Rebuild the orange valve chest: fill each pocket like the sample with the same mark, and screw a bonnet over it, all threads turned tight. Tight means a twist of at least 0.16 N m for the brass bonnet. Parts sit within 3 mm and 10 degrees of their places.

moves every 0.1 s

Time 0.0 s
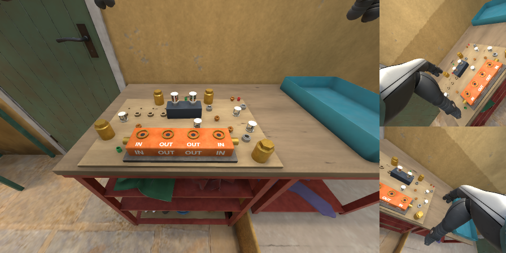C542 R547499284500600500524500597096t515488623i521606624m504606625e600487238 L466495300500600500476500403096t515512623i521394624m504394625e403493280 E514542

hold
R500498500 L500498499
R500494499e499498504 L500494499e500495498
R499488498e498495506 L500488498e499489496
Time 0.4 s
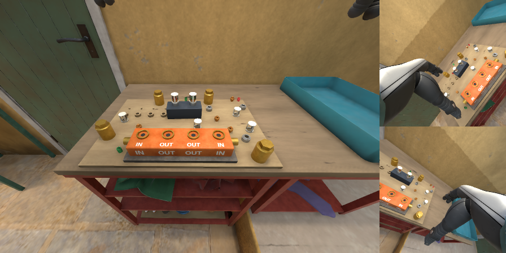C542 R547498284500600500524500597096t515488623i521606624m504606625e600488239 L466495301500600500476500403096t515512623i521394624m504394625e404493280 E514542

R499483497501500500500e497490504 L499483497501500500500e499484495
R499479498e496486502 L499479498e501482495
R500475499e494484501 L500475499e503480496
R500474499e494482500 L500474500e504479496
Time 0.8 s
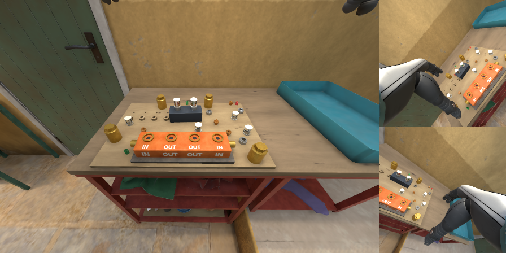C542 R548497288500600501524499597096t515488623i521606624m504606625e599491245 L467494304500600501476501403096t515512623i521394624m504394625e405494283 E514542

R500477499e496482498 L500477499e502480496
R500478500e496481497 L500478499e501480495
R500478500e496481496 L500478500e501480496
R500478500e496480496 L500478501e501480496
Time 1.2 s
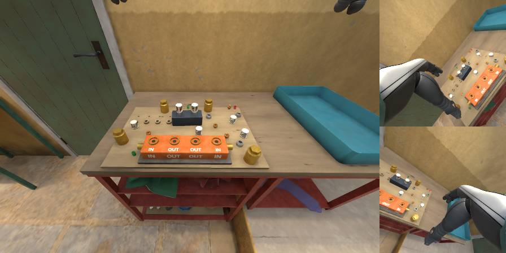C542 R549497293500600501524499597096t515488623i521606624m504606625e599493249 L468494309500600501476501403096t515512623i521394624m504394625e408495286 E514542

R500478500e497480495 L500478500e501480496
R500478501e496480496 L500478500e501480495
R500479500e497481496 L500479501e501481496
R500479500e497481496 L500479501e501481496
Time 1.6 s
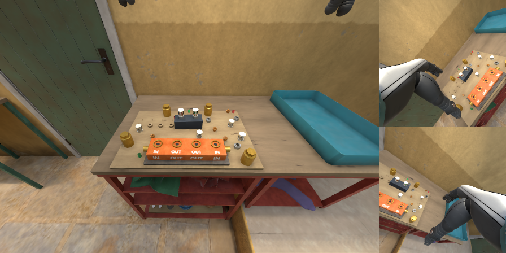C542 R551498298500600501524499597096t515488623i521606624m504606625e598494252 L469495315500600501476501403096t515512623i521394624m504394625e410496290 E514542

R500478501e496481496 L500478500e501480496
R500478501e496481497 L500478500e502480496
R500479501e497482497 L500479500e501481496
R500480500e497482497 L500480501e501481497
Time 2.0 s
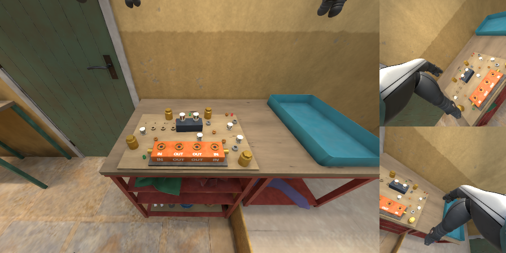C542 R552498303500600500524500597096t515488623i521606624m504606625e598496255 L471495319500600501476501403096t515512623i521394624m504394625e412497292 E514542

R500479500e497481497 L501479501e501481497
R500478501e497480496 L501478501e502480496
R500480501e497481497 L500480501e501481496
R501480502e496482498 L500480501e502481497
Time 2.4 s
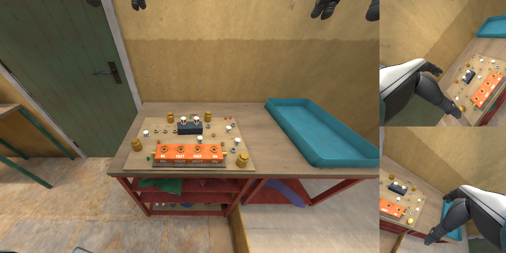C542 R553499308500600501524499597096t515488623i521606624m504606625e597497258 L472496324500600501476501403096t515512623i521394624m504394625e413499295 E514542

R501480502e497482498 L500480502e502481497
R500484501e498483498 L501483502e500483498
R500489501e500487498 L501489501e499487498
R500495502499500500500e500493499 L500495501499500500500e499493500
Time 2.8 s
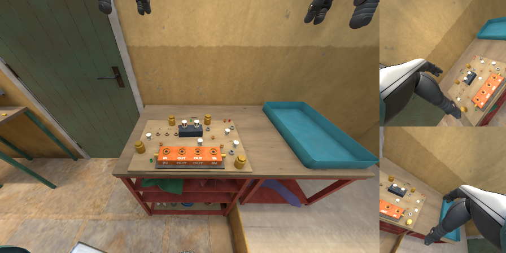C542 R554501311500600500524500597096t515488623i521606624m504606625e598499261 L473498328500600501476500403096t515512623i521394624m504394625e415500298 E514542

R501499502 L500499502
hold
hold
hold
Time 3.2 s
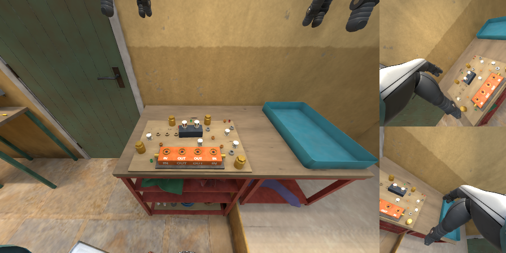C542 R554502312500600500524500597096t515488623i521606624m504606625e598499261 L473498328500600500476499403096t515512623i521394624m504394625e415500298 E514542

hold
B501500501
B509502509
B522505523
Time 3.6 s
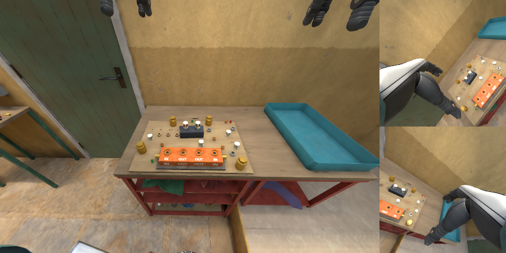C542 R554501312500600500524500597096t515488623i521606624m504606625e598499260 L473498328500600500476500403096t515512623i521394624m504394625e415500299 E514542

B537508537
B548510547
B552511552
B550511551
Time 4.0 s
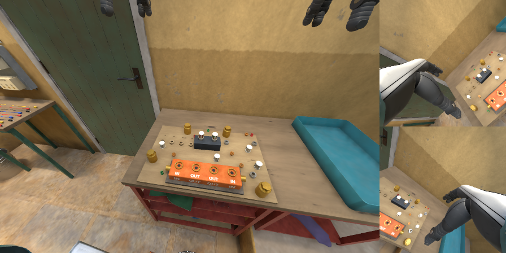C542 R554502312500600499524501597096t515488623i521606624m504606625e598499255 L473498328500600500476499403096t515512623i521394624m504394625e416500296 E514542

B543509543
B530507531
B514503515
hold
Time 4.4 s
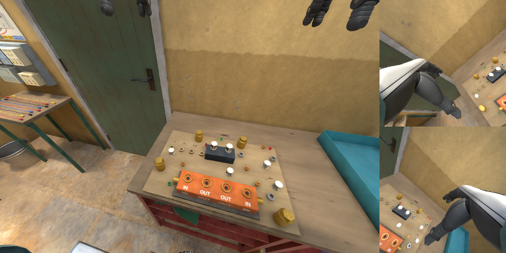C542 R554502312500600499524501597096t515488623i521606624m504606625e598499260 L473498328500600499476499403096t515512623i521394624m504394625e415500297 E514542

hold
hold
hold
hold
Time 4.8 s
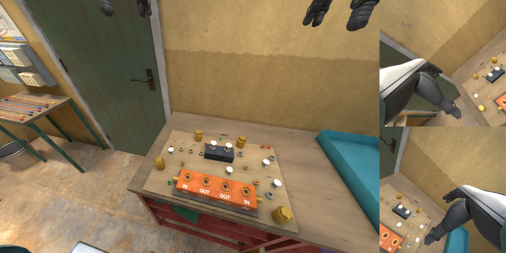C542 R554501312500600500524500597096t515488623i521606624m504606625e598499260 L473498328500600500476500403096t515512623i521394624m504394625e415500298 E514542

hold
hold
E488505
E462517
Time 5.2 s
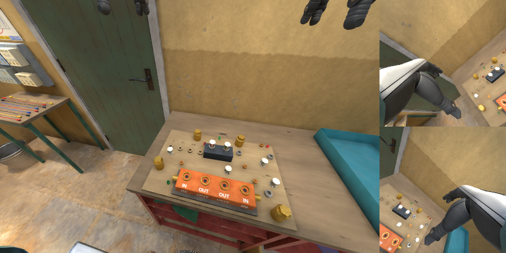C543 R552501313500600500522500598096t515488623i521606624m504606625e597498263 L470498328500600500478500402096t515512623i521394624m504394625e413499296 E513542

E435529
E420535
L500500500 E429531
E455520
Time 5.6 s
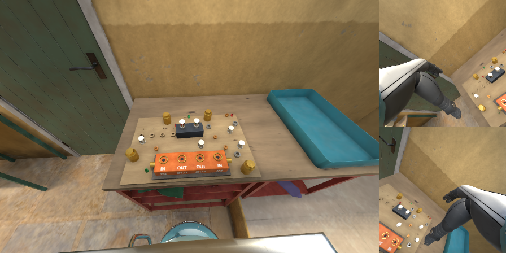C550 R524498326500600500491500600096t515488623i521606624m504606625e581496292 L442495315500600500509500400096t515512623i521394624m504394625e397497268 E495550

hold
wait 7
Li501500500m501500500
Li502500500m502500500
Li502500500
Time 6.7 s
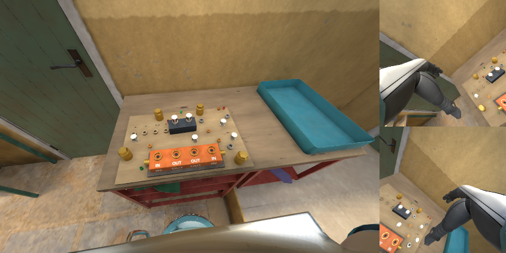C552 R519498327500600500487500599096t515488623i521606624m504606625e578495296 L438495313500600500513500401096t515512623i523395624m505394625e395496263 E492551

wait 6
Ri501500500m501500500
Ri502500500m502500500
Ri502500500
hold
hold
hold
hold
R500502500 L500501500
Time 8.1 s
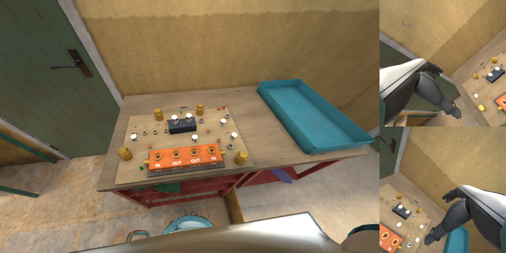C552 R519498327500600500487500599096t515488623i523606624m506606625e578495296 L438495313500600500513500401096t515512623i523394624m506394625e395496263 E492551

R500506501e500506502 L500506501e499505501
R500511502e500510503 L500511502e499510502
R500511501e500510502 L500511501e499511502
R500505499 L500505499
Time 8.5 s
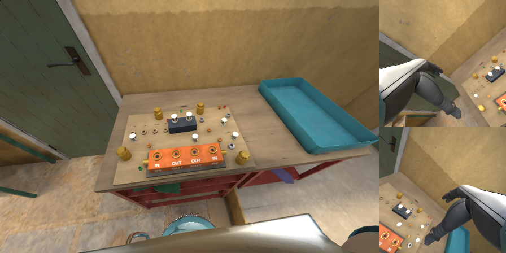C552 R519498326500600500487500599096t515488623i523606624m506606625e579495295 L438495312500600499513499401096t515512623i523394624m506394625e395496262 E492551

hold
hold
hold
hold
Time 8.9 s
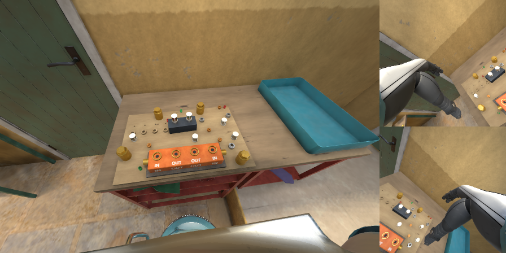C552 R519498326500600500487500599096t515488623i523606624m506606625e579495295 L438495311500600500513500401096t515512623i523394624m506394625e395496262 E492551

hold
R500500506500502500500t500504501i500492501m500495500e500496497
R500500515499504500500t500510501i500486501m500489500e499493495
R499500528499507500500t500512501i501486500m500488500e494490494
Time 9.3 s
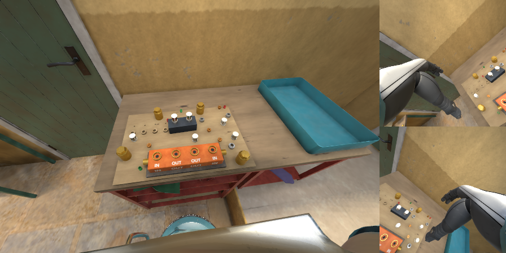C552 R519498330500600499491501600087t515495624i523594626m506599625e579493294 L438495311500600500513500401096t515512623i523394624m506394625e395496262 E492551

R499501538499509500500t500513500i501489500m500488500e488488494
R499504547499512501500t500512500i500488500m500488500e481491498
R499509552499513501500t500512500i500487500m501488500e473499505
R499519552499513500500t500512500i500488500m501488500e472508511
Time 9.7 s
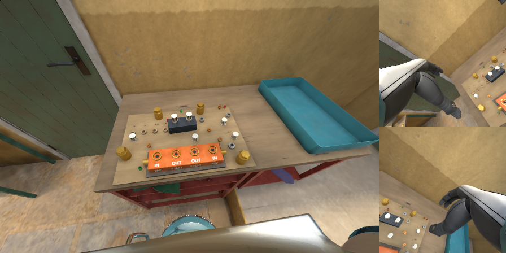C552 R519500350499600496508504600056t515510624i524579625m506583625e571490294 L438494311500600500513500401096t515512623i523394624m506394625e395496262 E492551

R499530549499512500500t500511500i500495500m500488500e475514514
R499538543499511500500t500508500i500496500m500495500e481518515
R499543537499510500500t500502500m500496500e485520515
R499546532499508500500t500499500i500499500m500499500
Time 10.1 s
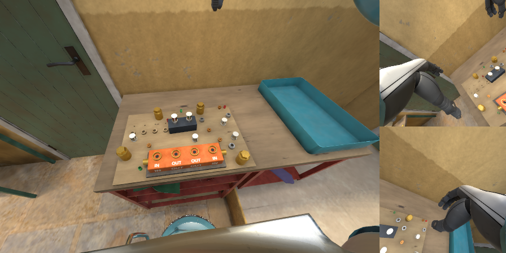C552 R518516367498600494523507597041t515518624i524573625m507575625e562497300 L438494311500600500513500401096t515512623i523394624m506394625e395496262 E492551

R499549529499507500500t500503500i500498500m500497500
R500551525499506500500t500502500i500499500m500499500 L500500500
R500553522499506501500t500503500i500498500m500498500
R500553519499505501500t500501500i500501500m499500500
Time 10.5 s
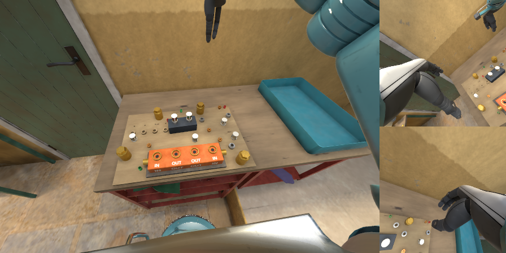C552 R518538377497600492532509594038t515520625i524572625m506573625e559508305 L438494311500600500513500401096t515512623i523394624m506394625e395496262 E492551

R500554517498504500500m500501500
R499554515498504500500m500501500
R499555513499504500500
R500555510499503500500
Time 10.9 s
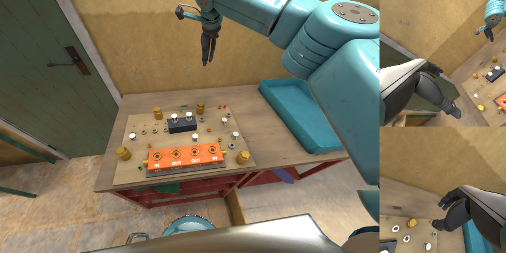C552 R518561383497599489537511592038t515521625i524573625m506574625e558520309 L438494311500600500513500401096t515512623i523394624m506394625e395496262 E492551

R500555509499502501500
R499555507499501501500e498526504
R499555506499501500500e495525502
R500551504499501500500e494525502
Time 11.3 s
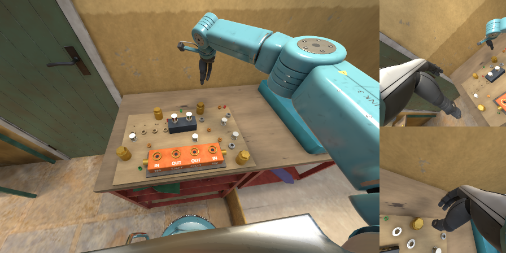C552 R518585386496599487539513591038t515521625i524573625m506574625e556532311 L438495311500600500513500401096t515512623i523394624m506394625e395496262 E492551

R501546503499501501500e495523501
R500535501499500501500
R500523500
R500511500
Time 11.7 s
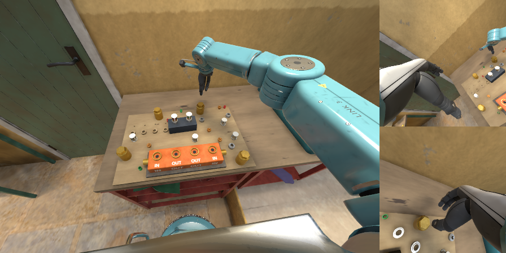C552 R518598386495599486539515591038t515521625i524573625m506574625e554540311 L438495311500600500513500401096t515512623i523394624m506394625e395496262 E492551

R500504501
hold
hold
hold
R500499499500498500500 L502500502500502500500t500495501i501509501m500506500
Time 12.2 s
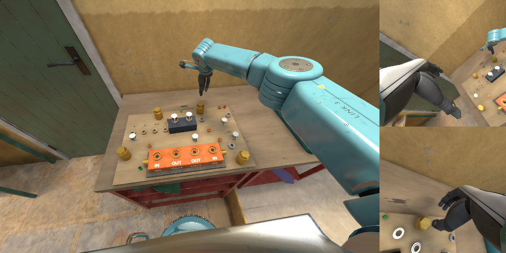C552 R518598387495599486538515591038t515521625i524573625m506574625e554540311 L438495311500600500513500401096t515512623i523395624m506394625e395496262 E492551

R499499498500496500500 L505500503500505500500t500490501i501514501m500511500e501498498
R497500497500493501500 L508500506500509500500t500488501i500514500m500512500e501496496
R495500496500489502500 L511501508500512500500t500487500i500511500m500512500e501496497
R494499496501487502500 L514509511500515500500t500488500i500512500m500512500e498502500
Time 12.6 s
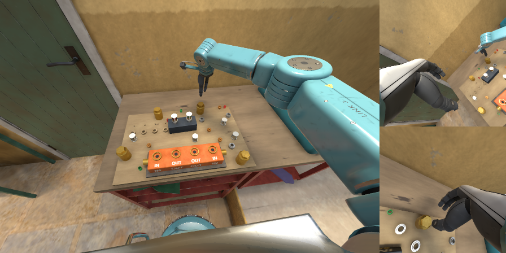C552 R516598385495599486527515595038t515521625i524573625m506574625e558540312 L442495314500600500499500400071t515497624i524413625m506409625e395495261 E492551

R494500495502485502500 L515520512500517500500t500488500i500513500m500512500e495509504
R494501494503484501500 L514536512500516500500t500488500i500512500m500512500
R493501494503484501500 L513547510500514499500t500489500i500511500m500512500
R493500494503484501500 L510553508500512499500t500490500i500505500m500512500
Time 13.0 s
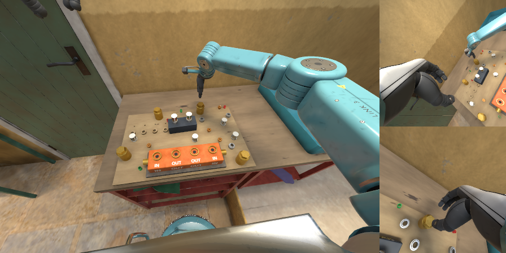C552 R514598383497599489504511599038t515521625i524573625m506574625e565540311 L448511319500600499477499403042t515483624i524428625m506425625e391502264 E492551

R493500494503484501500 L508554506500510500500t500491500i500504500m500505500
R494501495502484501500 L507554505500507500500t500497500m500504500
R493502495502484501500 L506554505500506499500t500497500
R493503494502485501500 L504555504500506499500t500498499i500502499m500503499
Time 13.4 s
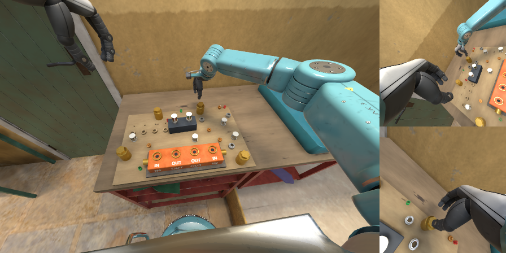C552 R511599381498600492480507598038t515521625i524573625m506574625e570542311 L450534321500600500466500406032t515477624i524430625m506430625e385515265 E492551

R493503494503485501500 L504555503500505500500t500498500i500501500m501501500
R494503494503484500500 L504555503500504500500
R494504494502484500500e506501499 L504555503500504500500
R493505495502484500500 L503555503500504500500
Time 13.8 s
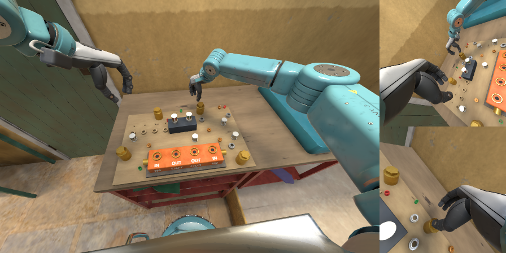C552 R508600378499600496458503591038t515521625i524573625m506574625e573543310 L452558322500600500460500408030t515475624i524431625m507431625e381527265 E492551

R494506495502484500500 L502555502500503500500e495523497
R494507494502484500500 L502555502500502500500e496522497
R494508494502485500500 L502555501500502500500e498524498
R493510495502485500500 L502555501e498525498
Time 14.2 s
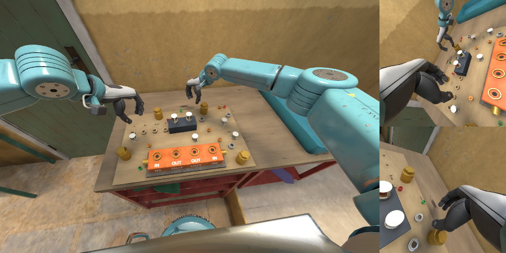C552 R505604376500600499439501579038t515521625i524573625m506574625e574545310 L453581323500600500457499410029t515475624i524431625m507431625e380537264 E492551

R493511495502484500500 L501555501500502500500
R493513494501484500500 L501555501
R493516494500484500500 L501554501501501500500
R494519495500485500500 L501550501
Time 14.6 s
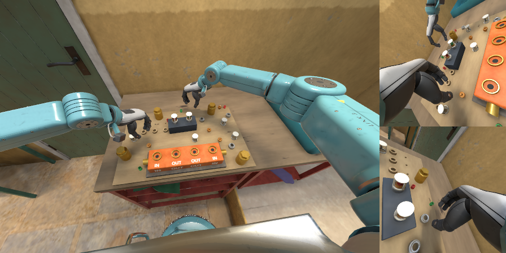C552 R502610374500600500422500563038t515521625i524573625m506574625e573550310 L454604323499600500455500411029t515475624i524431625m507431625e380548264 E492551

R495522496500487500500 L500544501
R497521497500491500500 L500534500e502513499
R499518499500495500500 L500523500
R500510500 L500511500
